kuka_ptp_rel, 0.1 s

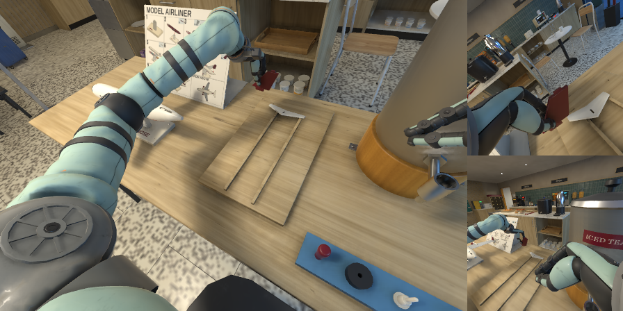R joints 93 80 -54 137 94 -52 114, 415 -41 277, -14 73 -67, 98 18 0, 0, tips 11 34 103, 19 40 105, 3 41 105. L joints 66 61 -32 84 87 -84 57, 659 292 131, 2 -17 -98, -100 -1 -2, 2, tips 12 -31 105, 18 -45 106, 3 -46 105. Torso joints 182. Base. Head 32 42. Camera 169 45 472, 48 39 -78, 52 -85 -11

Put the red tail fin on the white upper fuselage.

L: PTP_REL {A1 -2.63, A2 4.08, A3 1.83, A4 3.94, A5 2.54, A6 0.05, A7 0.55}
L: GRIP(0.0)
